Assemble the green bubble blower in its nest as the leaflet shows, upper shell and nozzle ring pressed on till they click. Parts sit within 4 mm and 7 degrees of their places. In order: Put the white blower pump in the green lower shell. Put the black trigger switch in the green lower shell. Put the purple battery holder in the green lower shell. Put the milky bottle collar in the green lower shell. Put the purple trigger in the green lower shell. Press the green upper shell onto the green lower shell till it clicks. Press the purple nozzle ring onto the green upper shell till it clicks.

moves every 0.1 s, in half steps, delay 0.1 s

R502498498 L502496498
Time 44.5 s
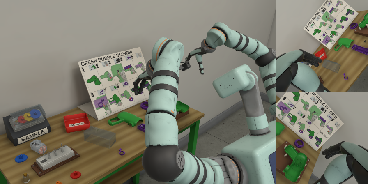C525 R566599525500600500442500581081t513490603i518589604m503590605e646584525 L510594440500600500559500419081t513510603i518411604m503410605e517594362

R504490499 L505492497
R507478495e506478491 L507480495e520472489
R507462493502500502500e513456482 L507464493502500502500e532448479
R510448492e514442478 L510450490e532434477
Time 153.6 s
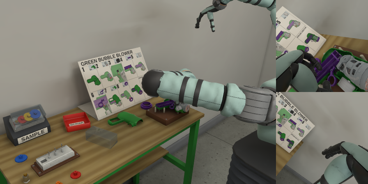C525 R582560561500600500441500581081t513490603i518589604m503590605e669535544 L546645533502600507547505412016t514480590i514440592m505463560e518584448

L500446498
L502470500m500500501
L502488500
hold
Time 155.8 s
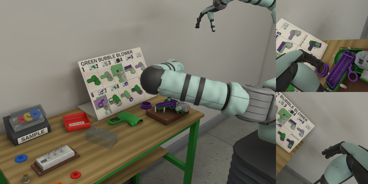C525 R582560560500600500441500581081t513490603i518589604m503590605e669534544 L535637531502600502521502402075t513505604i517420607m503415605e515578438

L405500487495564505500t500497501i500497499m500502500
L407500488495566505500t500501500i500497499m500501500
L409502488495566505500i500501500
L408502490495566505500i500501500
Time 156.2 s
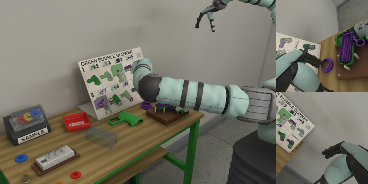C525 R582560560500600500441500581081t513490603i518589604m503590605e669534544 L513637529500600497473497404073t513503605i518419607m503416605e514584436

L419512490495560503500i500497499
L444540492495542503500i500495498
L470560495495524503500e532550571
L490556496497512504500e525546545
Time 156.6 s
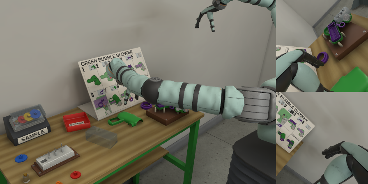C525 R582560561500600500441500581081t513490603i518589604m503590605e669534544 L495642527497600496436495423074t513505605i517421607m503416605e519593451

L501540496e514530523
L505516497
Li500500499
Li500496499
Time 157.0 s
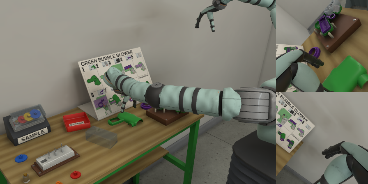C525 R582560560500600500441500581081t513490603i518589604m503590605e669534544 L493652526496600495432494427074t513505605i517420607m503416605e522600456

hold
hold
hold
L507494497i500500499
